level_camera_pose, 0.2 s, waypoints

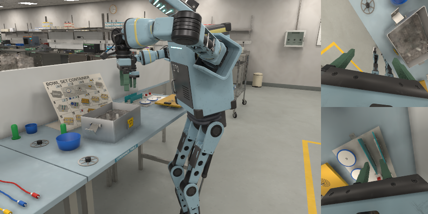R -220 382 1881, 1 100 0, -77 1 63, 30. L -158 208 1038, 0 100 0, -29 0 96, 110. Base. Camera 510, 0 28 96, 100 -1 0
R445595720501600500423501563030 L460552510500600500471500596110 B500500500

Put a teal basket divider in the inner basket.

R444599730501600500415500553030
